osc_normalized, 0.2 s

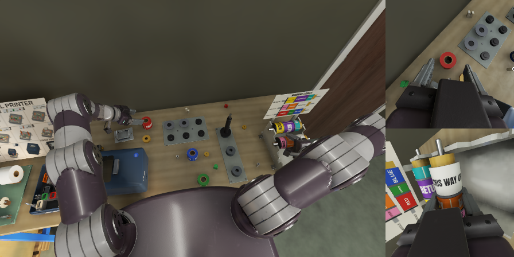R 356 -547 100, 77 -7 -63, -64 0 -77, 55. L 614 179 119, 33 -57 -75, -87 -50 0, 71. Base. Camera 12 -15 902, 52 -9 -85, -16 -99 0

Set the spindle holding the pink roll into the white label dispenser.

[0.000, -0.002, -0.028, 0.000, 0.000, 0.000, 0.05, 0.000, 0.000, 0.000, 0.000, 0.000, 0.000, -0.51, 0.000, 0.000, 0.000]
